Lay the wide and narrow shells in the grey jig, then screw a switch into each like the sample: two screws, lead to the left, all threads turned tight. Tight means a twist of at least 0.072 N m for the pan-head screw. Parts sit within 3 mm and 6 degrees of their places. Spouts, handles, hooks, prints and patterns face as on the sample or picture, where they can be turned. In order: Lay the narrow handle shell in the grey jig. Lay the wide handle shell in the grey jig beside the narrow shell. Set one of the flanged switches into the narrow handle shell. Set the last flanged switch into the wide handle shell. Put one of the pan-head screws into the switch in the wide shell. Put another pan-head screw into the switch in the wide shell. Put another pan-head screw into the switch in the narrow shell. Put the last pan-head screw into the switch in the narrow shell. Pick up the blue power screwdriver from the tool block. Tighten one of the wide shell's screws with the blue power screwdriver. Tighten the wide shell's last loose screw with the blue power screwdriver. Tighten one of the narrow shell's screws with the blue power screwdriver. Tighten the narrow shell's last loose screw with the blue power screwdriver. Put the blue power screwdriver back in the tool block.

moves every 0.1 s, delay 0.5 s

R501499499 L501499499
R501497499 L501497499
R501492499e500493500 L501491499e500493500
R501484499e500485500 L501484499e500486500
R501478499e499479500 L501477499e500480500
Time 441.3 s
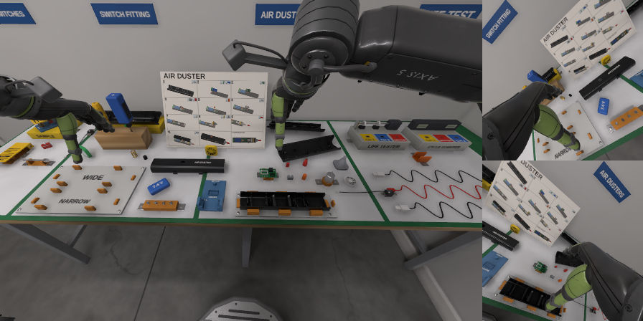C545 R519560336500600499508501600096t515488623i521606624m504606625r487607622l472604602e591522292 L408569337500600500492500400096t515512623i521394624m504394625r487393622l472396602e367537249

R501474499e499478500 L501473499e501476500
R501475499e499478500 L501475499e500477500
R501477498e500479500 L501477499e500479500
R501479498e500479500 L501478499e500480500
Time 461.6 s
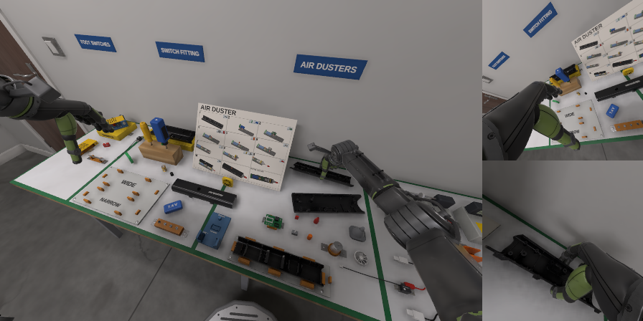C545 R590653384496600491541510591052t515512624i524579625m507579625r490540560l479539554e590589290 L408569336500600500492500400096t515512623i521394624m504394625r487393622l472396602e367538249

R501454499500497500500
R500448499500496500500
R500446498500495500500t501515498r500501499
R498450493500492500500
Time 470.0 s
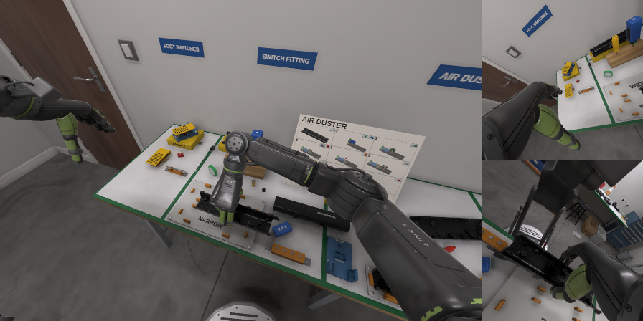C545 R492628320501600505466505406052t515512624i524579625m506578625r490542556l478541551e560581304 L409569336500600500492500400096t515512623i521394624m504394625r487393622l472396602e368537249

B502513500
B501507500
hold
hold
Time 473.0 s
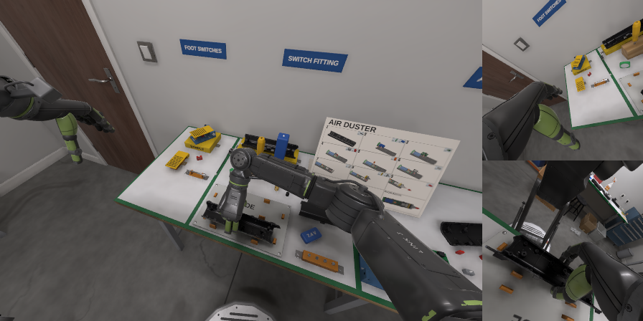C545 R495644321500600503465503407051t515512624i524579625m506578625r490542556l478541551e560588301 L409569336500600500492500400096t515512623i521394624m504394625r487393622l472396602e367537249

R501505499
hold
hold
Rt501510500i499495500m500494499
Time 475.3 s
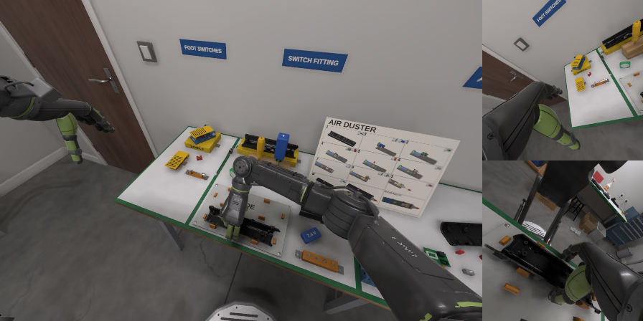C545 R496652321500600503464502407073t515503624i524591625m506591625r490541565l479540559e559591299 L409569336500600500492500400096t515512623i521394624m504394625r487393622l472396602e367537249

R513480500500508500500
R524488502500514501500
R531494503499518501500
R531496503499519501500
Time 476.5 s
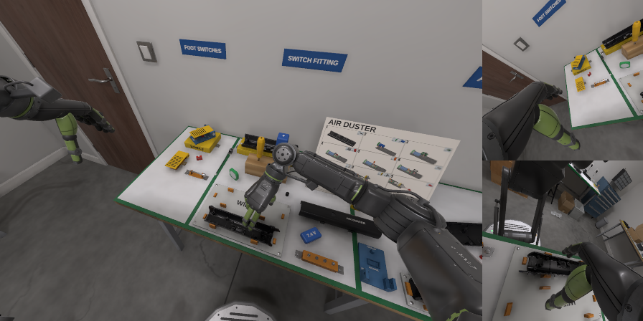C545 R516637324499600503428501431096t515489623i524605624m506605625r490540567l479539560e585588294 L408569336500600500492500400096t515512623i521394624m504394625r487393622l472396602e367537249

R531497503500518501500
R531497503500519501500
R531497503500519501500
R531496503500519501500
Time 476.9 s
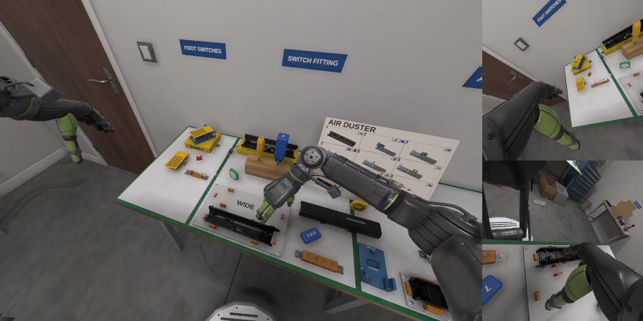C545 R527636326499600503413500451096t515489623i524605624m506605625r490540567l479539560e599587285 L408569337500600500492500400096t515512623i521394624m504394625r487393622l472396602e367538249

R531497503500519501500
R531497504500518501500
R531497503500518500500
R531496503500519500500e516488479
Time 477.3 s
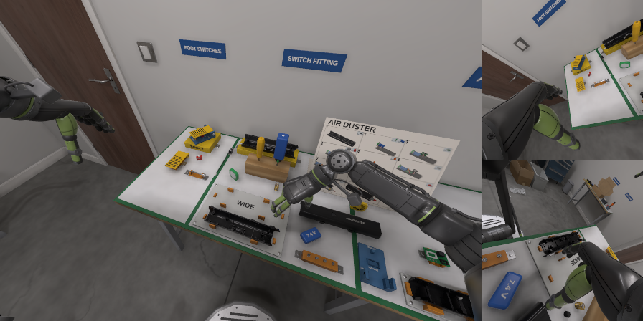C545 R540635327498600503403499478096t515489623i524605624m506605625r490540567l479539560e609586276 L408569337500600500492500400096t515512623i521394624m504394625r487393622l472396602e367538249

R531497503500519501500e515486480
R531497504501519501500e512489481
R531497503500519501500
R530497503500518501500
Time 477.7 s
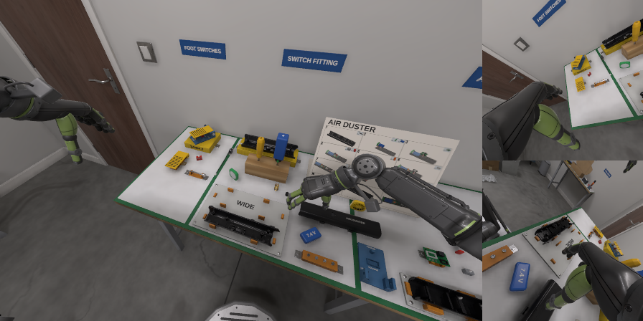C545 R555634330498600503401498510096t515489623i524605624m506605625r490540567l479539560e617583266 L408569337500600500492500400096t515512623i521394624m504394625r487393622l472396602e366538249

R530497503500518501500
R530496503500519500500
R530496503500519500500
R530496503501518501500
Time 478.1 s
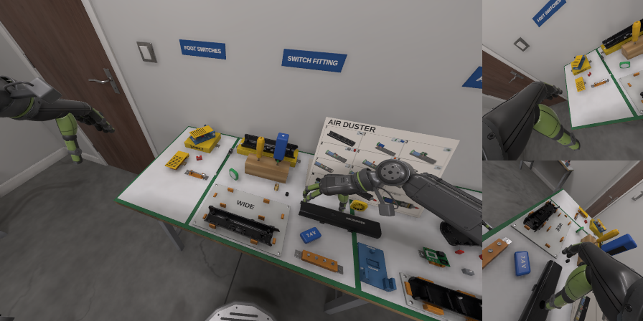C545 R567633331498600504406497535096t515489623i524605624m506605625r490540567l479539560e624578257 L408569337500600500492500400096t515512623i521394624m504394625r487393622l472396602e366538249

R531497503501519501500
R531497503500519501500
R530497504500519500500
R529497504500518500500
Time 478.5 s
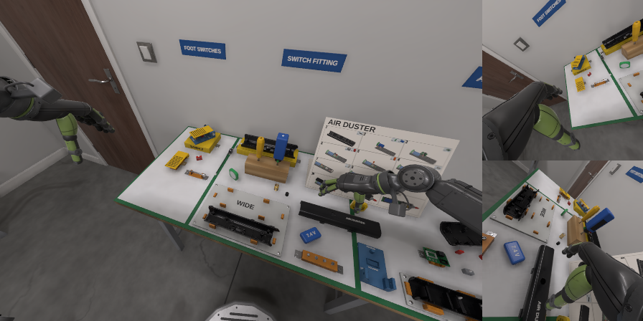C545 R582632333498600504422496563096t515489623i524605624m506605625r490540567l479539560e627574249 L408569337500600500492500400096t515512623i521394624m504394625r487393622l472396602e366538249

R530497503500518501500
R529496502500518501500
R526496502500516500500
R520497502500513500500
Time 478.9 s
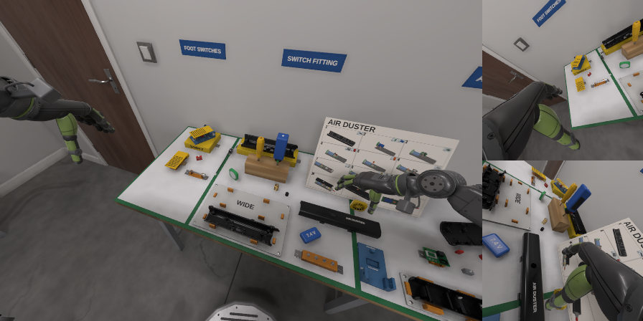C545 R595631335498600504443495582096t515489623i524605624m506605625r490540567l479539560e629569243 L408569337500600500492500400096t515512623i521394624m504394625r487393622l472396602e366538249

R511498501501508500500
hold
hold
hold
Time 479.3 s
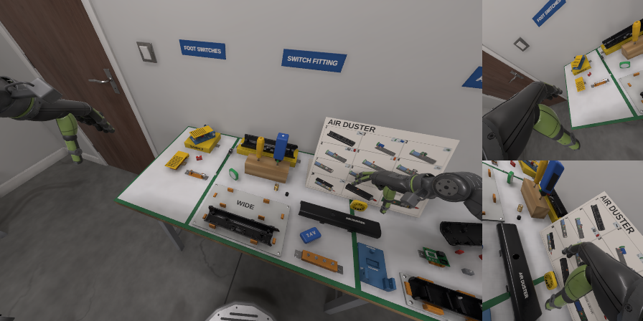C545 R608630337498600504468495595096t515489623i524605624m506605625r490540567l479539560e630567240 L408569337500600500492500400096t515512623i521394624m504394625r487393622l472396602e366537249

hold
hold
R499498499
R498498499
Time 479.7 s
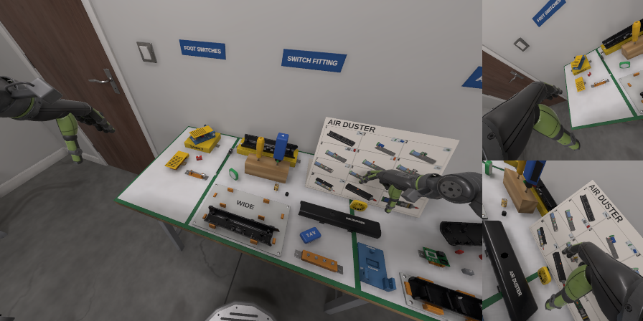C545 R612630337499600505477495597096t515489623i524605624m506605625r490540567l479539560e631566239 L408569337500600500492500400096t515512623i521394624m504394625r487393622l472396602e366537249

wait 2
R500499499
hold
B500499500
B501494496
B502484490
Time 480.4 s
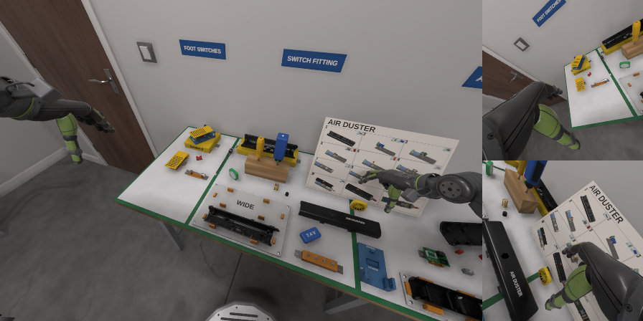C545 R612630337499600505477495597096t515489623i524605624m506605625r490540567l479539560e631566239 L408569337500600500492500400096t515512623i521394624m504394625r487393622l472396602e366537249

B502472484
B503462479
B504454474
B504448470
B504444467
B504442466
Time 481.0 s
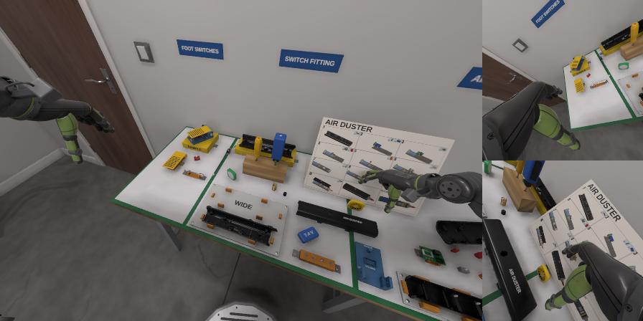C545 R613629337500600505477495597096t515489623i524605624m506605625r490540567l479539560e633566239 L409569337501600500492500400096t515512623i521394624m504394625r487393622l472396602e368538250

B504442466
B504444468
B503448470
B503454473
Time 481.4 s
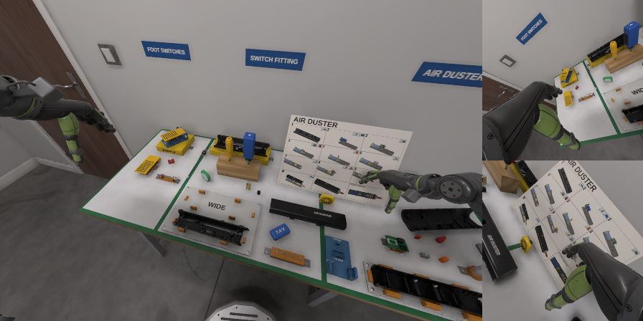C545 R613630337499600505477495597096t515489623i524605624m506605625r490540567l479539560e634566237 L409569337500600500492500400096t515512623i521394624m504394625r487393622l472396602e370537251

B503462477
B503471483
B502481489
hold
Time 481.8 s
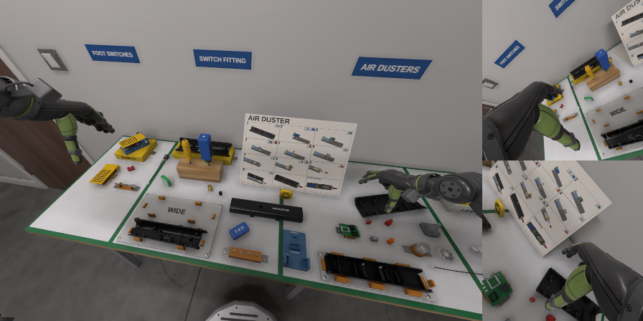C545 R612630337499600505477495597096t515489623i524605624m506605625r490540567l479539560e634565237 L408569337500600500492500400096t515512623i521394624m504394625r487393622l472396602e369538251

hold
hold
hold
hold
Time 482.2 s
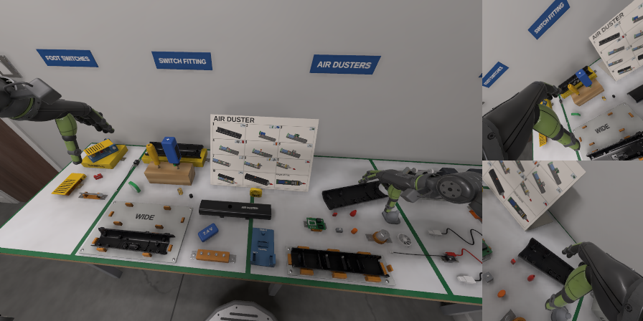C545 R611630337498600505477495597096t515489623i524605624m506605625r490540567l479539560e629565239 L407569337499600500492500400096t515512623i521394624m504394625r487393622l472396602e364538249

hold
hold
hold
hold
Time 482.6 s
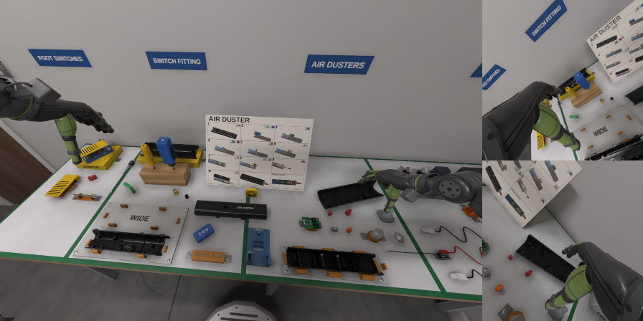C545 R611629337499600505477495597096t515489623i524605624m506605625r490540567l479539560e630566239 L407569337500600500492500400096t515512623i521394624m504394625r487393622l472396602e366538249

hold
R500502507
R500506515
R500508523
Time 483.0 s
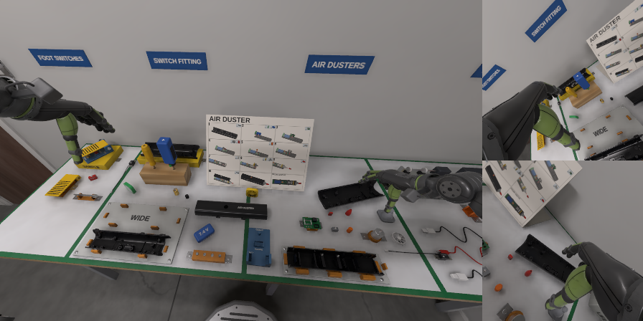C545 R612630337499600505477495597096t515489623i524605624m506605625r490540567l479539560e630566239 L408569337500600500492500400096t515512623i521394624m504394625r487393622l472396602e366537249

R501509526
R501509526
R500509523500500500500
R500506519
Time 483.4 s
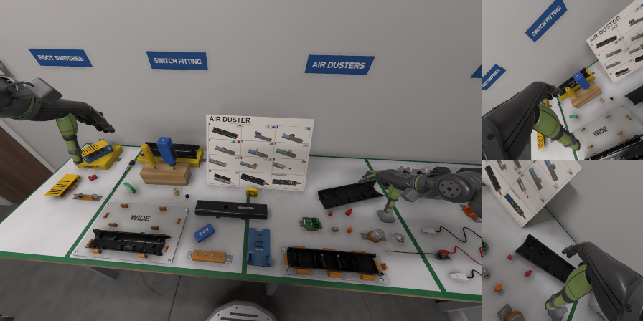C545 R612630339499600505477495597096t515489623i524605624m506605625r490540567l479539560e630567240 L408569337500600500492500400096t515512623i521394624m504394625r487393622l472396602e366538250

R500504513
R500502507
hold
hold
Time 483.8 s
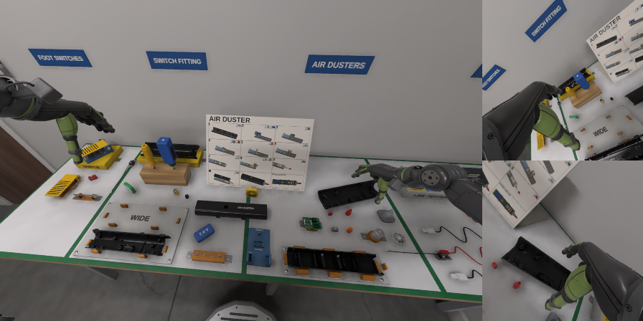C545 R612635349499600505477495597096t515489623i524605624m506605625r490540567l479539560e627574250 L408569337500600500492500400096t515512623i521394624m504394625r487393622l472396602e366537249

hold
hold
hold
hold
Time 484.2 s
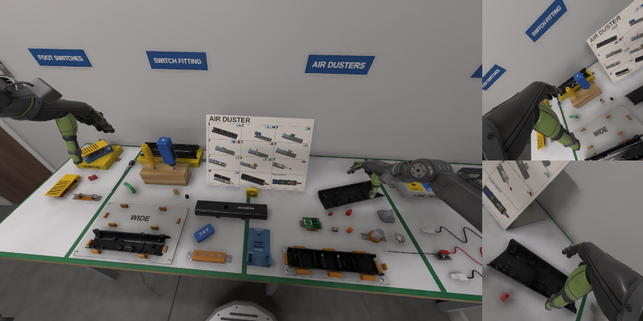C545 R612637356499600505477495597096t515489623i524605624m506605625r490540567l479539560e623578256 L408569337500600500492500400096t515512623i521394624m504394625r487393622l472396602e366538249

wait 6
R498508496
R495517493500501500500
R494520493
R496519496500501500500
R499518498
R500518498
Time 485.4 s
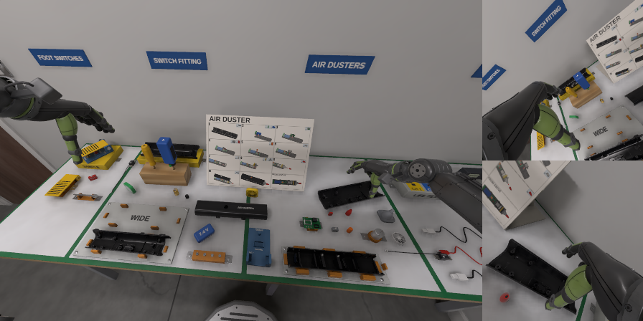C545 R612637356499600505477495597096t515489623i524605624m506605625r490540567l479539560e623578256 L408569337500600500492500400096t515512623i521394624m504394625r487393622l472396602e366538249

R500517499
R500514499
R500507499
hold
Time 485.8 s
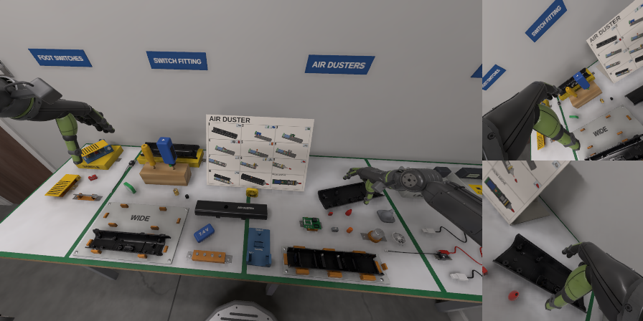C545 R610645354499600505478495597096t515489623i524605624m506605625r490540567l479539560e623581255 L408569337500600500492500400096t515512623i521394624m504394625r487393622l472396602e366538249

hold
hold
Rt500505501i500496501m500496500
Rt500509501i500492501m500495500
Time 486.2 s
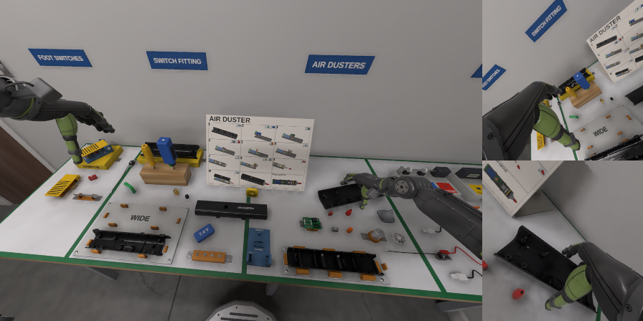C545 R610653354499600505478495597096t515489623i524605624m506605625r490540567l479539560e621584256 L408569337500600500492500400096t515512623i521394624m504394625r487393622l472396602e366538249

Rt500509501m500495500
Rt500506500i500495500m500495500
Rt500506500i500495500m500495500
Rt500506500i500495500m500495500
Rt500506500i500495500m500495500
Rt500506500i500495500m500495500
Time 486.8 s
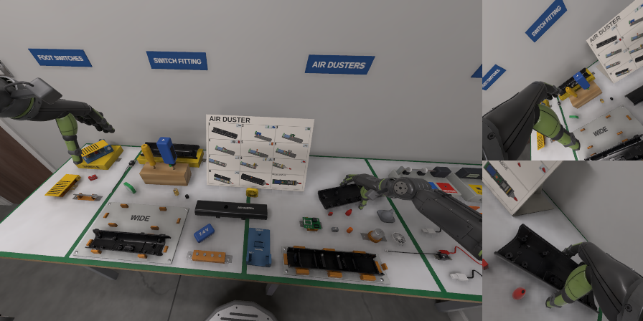C545 R610654354499600505478495597096t515492624i524602625m506603625r490540567l479539560e621584256 L408569337500600500492500400096t515512623i521394624m504394625r487393622l472396602e366538249

Rt500505500i500495500m500495500
Rt499500500i500501500m500495500
Ri500501500m500495500
Rm500495500
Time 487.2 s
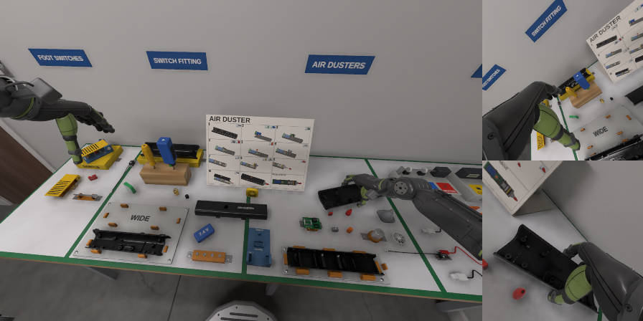C545 R610654354499600505478495597077t515502624i524593625m506596625r490540567l479539560e621584256 L408569337500600500492500400096t515512623i521394624m504394625r487393622l472396602e366538249

Rt500503500i500499500m500499500
Rt501509500i500496500m500498500r500501498l500501499
Rt501515500i500493501m500496500r500500497l501500497
Rt501516499i500493500m500493499r500500497l501500497
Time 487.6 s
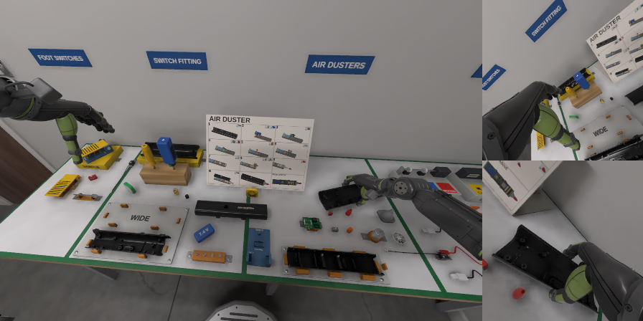C545 R610654354499600505478495597069t515506624i524590625m506589625r490540567l479539560e621584256 L408569337500600500492500400096t515512623i521394624m504394625r487393622l472396602e366538249

Rt501516499i499492500m500492499r500500497l501501497
Rm500492499r500500497l501501497
Rt500515499r500500497
Rr500500497l500500498
hold
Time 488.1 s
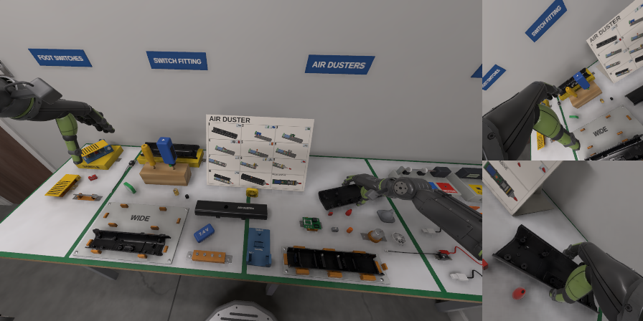C545 R610654354499600505478495597066t515507624i524589625m506588625r490540565l479539559e621584256 L408569337500600500492500400096t515512623i521394624m504394625r487393622l472396602e366538249

Rr500501497l500500498
R500490499
R499479499
R499471499r499501499l500501499
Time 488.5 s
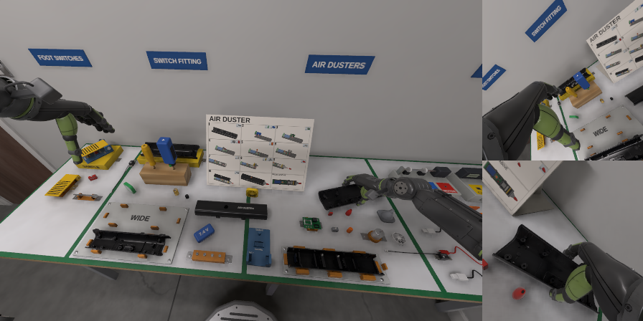C545 R610654354499600505478495597065t515508624i523588625m506587625r490540560l479540554e621584256 L408569337500600500492500400096t515512623i521394624m504394625r487393622l472396602e366538249

R498469499
R487472496500501500500e507485495
R474475493500502500500r500501499l500501499
R461484490500503500500
R453492488500503500500
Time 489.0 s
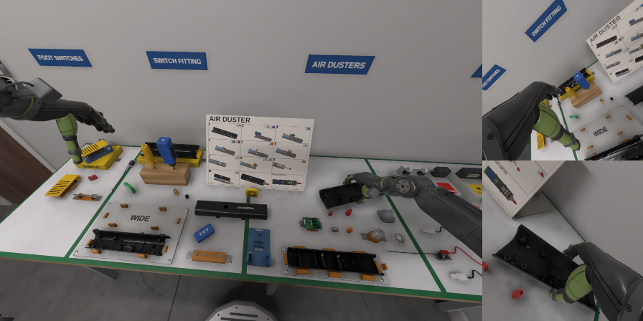C545 R610651354499600505478495597065t515507624i523588625m506587625r490541558l479540552e622583255 L408569337500600500492500400096t515512623i521394624m504394625r487393622l472396602e366538249

R450496488500504500500
R449496488500504500500
R450495488499504501500
R451496487499504501500
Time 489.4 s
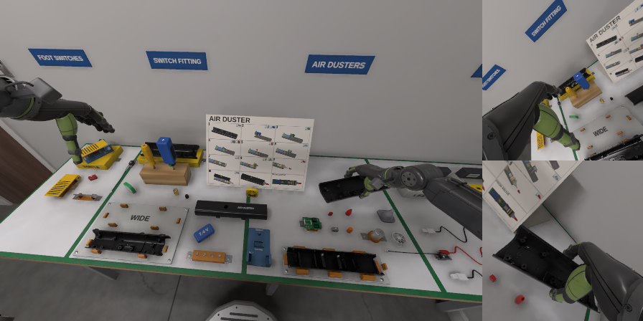C545 R604638352499600505480495598065t515508624i523588625m506587625r490542557l478541551e625577253 L408569337500600500492500400096t515512623i521394624m504394625r487393622l472396602e366538249

R450496487500504500500
R449496487500504500500
R450496488499503500500
R451497488499503500500
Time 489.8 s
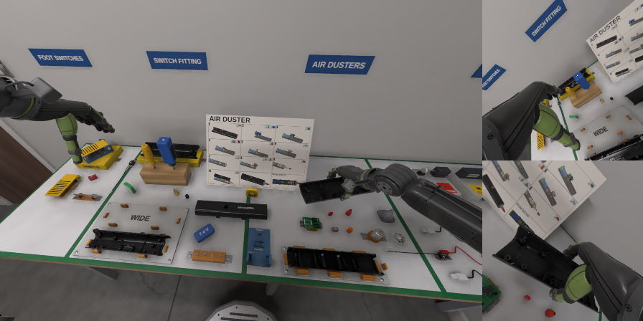C545 R583635348500600505485495599065t515508624i523588625m506587625r490542556l478542551e624579254 L408569337500600500492500400096t515512623i521394624m504394625r487393622l472396602e366538249

R451496488500504500500e473517525
R450496487500504500500
R451496487500503500500
R451497487499503500500
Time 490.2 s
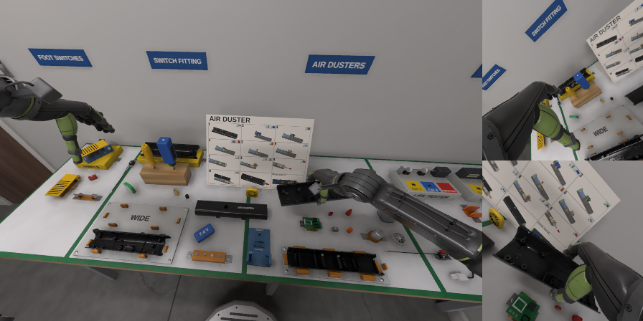C545 R564634343500600505491495599065t515508624i523588625m506587625r490542556l478542551e618587261 L408569337500600500492500400096t515512623i521394624m504394625r487393622l472396602e366537249

R451496487499504500500
R451496487499504500500e454512524
R451496488500504500500e453509522
R452496488500503500500e451508518
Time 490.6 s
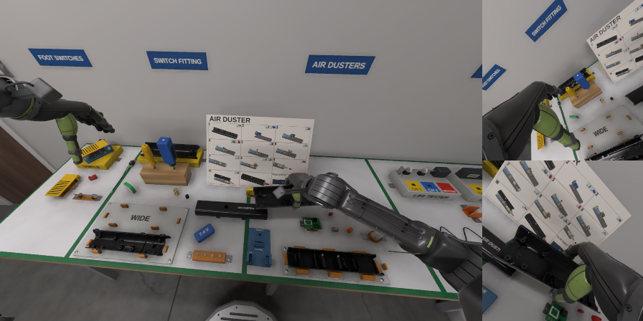C545 R539632338501600505497495600065t515508624i523588625m506587625r490542556l478542551e606595271 L408569337500600500492500400096t515512623i521394624m504394625r487393622l472396602e367538249

R456496488500503500500e454506514
R462497489500503500500e459503510
R471497492500502500500
R480497494500501500500
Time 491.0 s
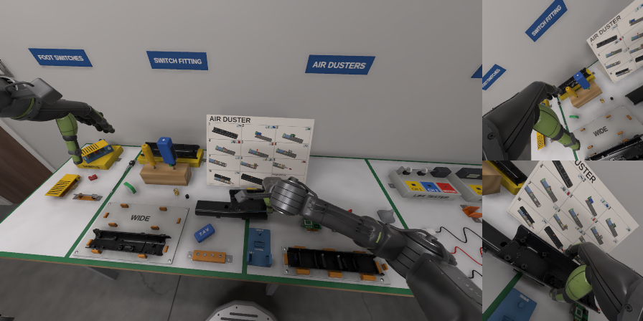C545 R518631332501600503503497600065t515508624i523588625m506587625r490542556l478542551e588602282 L408569337500600500492500400096t515512623i521394624m504394625r487393622l472396602e367538249

R489498496
hold
hold
hold
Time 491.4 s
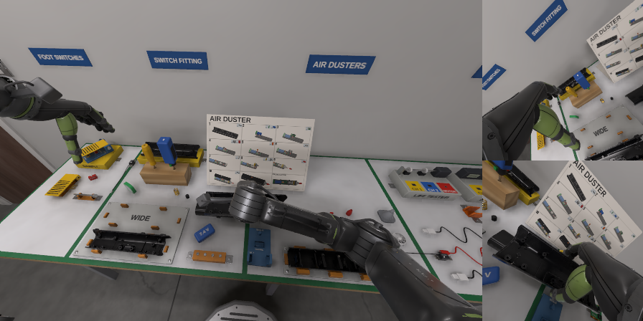C545 R498630328502600503508496600065t515508624i523588625m506587625r490542556l478542551e569605288 L408569337500600500492500400096t515512623i521394624m504394625r487393622l472396602e367537249

R501499499
hold
hold
R502499499
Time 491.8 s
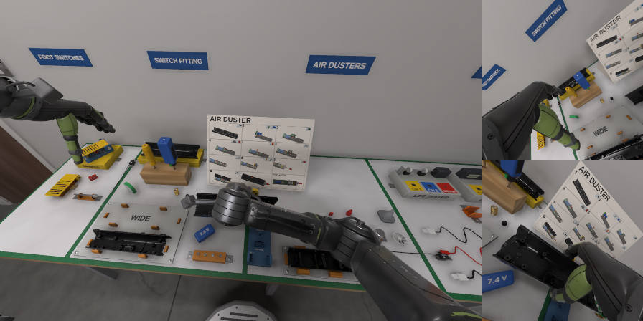C545 R492629326502600503509497600065t515508624i523588625m506587625r490542556l478542551e562605289 L409569337500600500492500400096t515512623i521394624m504394625r487393622l472396602e367537249

R502499499500501500500
R502499499
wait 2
B500501500
B500506500
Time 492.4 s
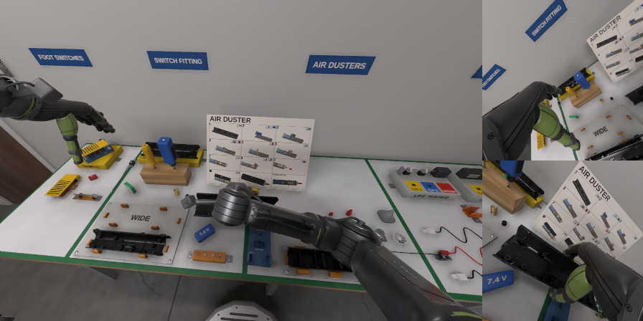C545 R492630326502600503509497600065t515508624i523588625m506587625r490542556l478542551e562605289 L409569337500600500492500400096t515512623i521394624m504394625r487393622l472396602e367537249

B500513500
B500521500
B500529500
B500535501
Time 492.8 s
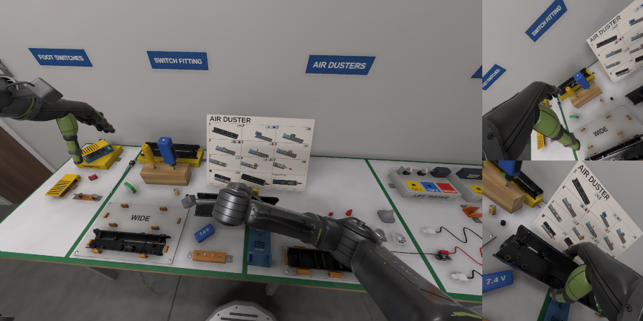C545 R493630326502600503510497599065t515508624i523588625m506587625r490542556l478542551e562606289 L409569337500600500492500400096t515512623i521394624m504394625r487393622l472396602e367537249

B500541501
B499546500
B499550500
B500553501
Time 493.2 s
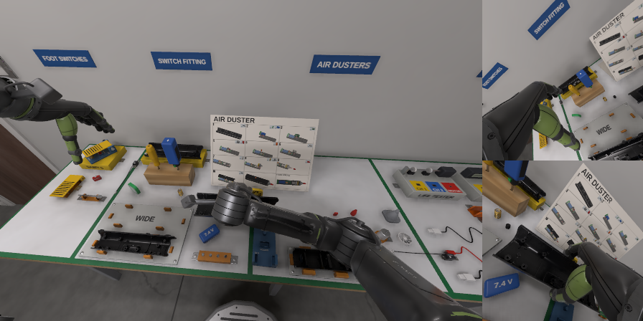C545 R492630326502600503510497599065t515508624i523588625m506587625r490542556l478542551e562606289 L408569337500600500492500400096t515512623i521394624m504394625r487393622l472396602e367538249

B500555501
B500557500
B499556500
B499555501
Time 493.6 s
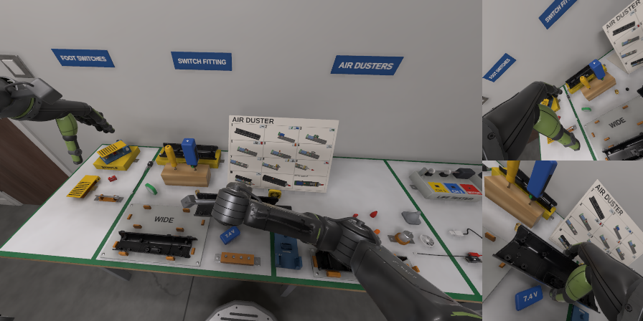C545 R492630326502600503509497599065t515508624i523588625m506587625r490542556l478542551e564605289 L408569337500600500492500400096t515512623i521394624m504394625r487393622l472396602e369538249

B500552501
B500549500
B500545500
B500540500
